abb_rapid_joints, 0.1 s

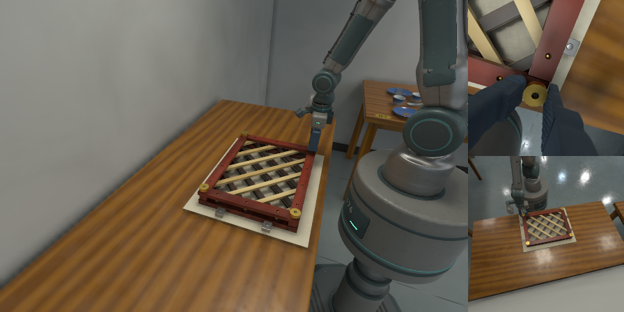R joints 47 15 144 -13 20 165, 239 -252 78, -4 -8 -100, -33 -94 9, 26. Torso joints 202. Base. Camera 571 570 576, -3 -83 -56, -100 3 2
MoveAbsJ [46.9,15.0,143.6,-13.5,20.0,165.1], vmax, fine, tool0;
g_MoveTo 25.9;
Set_torso [202.1];
Set_base [0.0,0.0,0.0];

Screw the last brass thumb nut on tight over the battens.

MoveAbsJ [47.5,15.3,143.1,-13.0,19.7,158.6], vmax, fine, tool0;
g_MoveTo 41.0;
Set_base [0.0,0.2,0.0];
